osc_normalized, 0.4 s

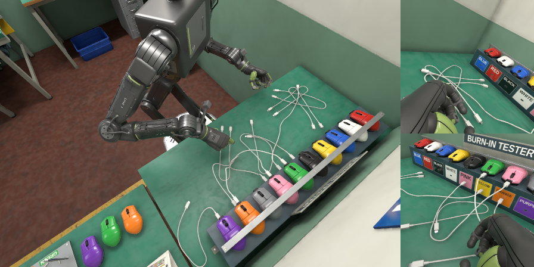R 321 -244 82, 8 49 -87, 98 -18 -2, 9, tips 18 30 106, 18 65 108, 6 44 74, -10 40 66, -22 39 60. L 400 71 96, 50 -72 -47, -82 -57 0, 10, tips 17 -29 106, 17 -65 108, 6 -43 74, -10 -40 66, -21 -39 59. Base. Camera 427 -639 855, -24 42 -87, 91 41 -5

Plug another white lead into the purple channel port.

[-0.032, 0.368, -0.158, 0.022, -0.008, 0.705, 0.80, 0.000, 0.000, 0.000, 0.000, 0.000, 0.000, 0.000, 0.000, 0.000, 0.000, 0.000, 0.000, 0.000, 0.000, 0.000, 0.005, -0.002, -0.002, 0.000, 0.000, 0.000, 0.79, 0.000, 0.000, 0.000, 0.000, 0.000, 0.000, 0.000, 0.000, 0.000, 0.000, 0.000, 0.000, 0.000, 0.000, 0.000, 0.000, 0.000, 0.000]
